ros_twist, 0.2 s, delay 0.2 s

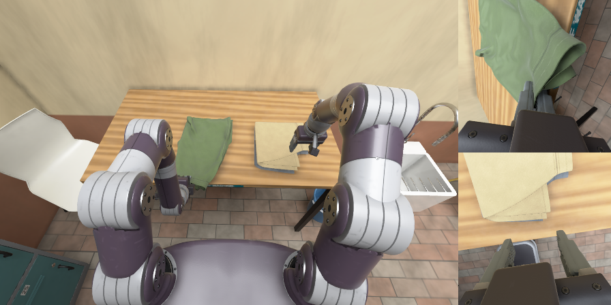R 509 -279 990, 17 1 -99, 0 -100 -1, 67. L 438 184 851, 77 -1 -64, -64 3 -77, 9. Base. Camera 17 1 1608, 60 1 -80, 1 -100 0

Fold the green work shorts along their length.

right_twist: {linear: {x: 0.000, y: 0.000, z: 0.000}, angular: {x: 0.00, y: 0.00, z: 0.00}}
right_gripper: {position: 0.067}
left_twist: {linear: {x: 0.044, y: -0.003, z: 0.096}, angular: {x: -0.02, y: 0.67, z: -0.01}}
left_gripper: {position: 0.005}
cmd_vel: {linear: {x: 0.000, y: 0.000}, angular: {z: 0.00}}
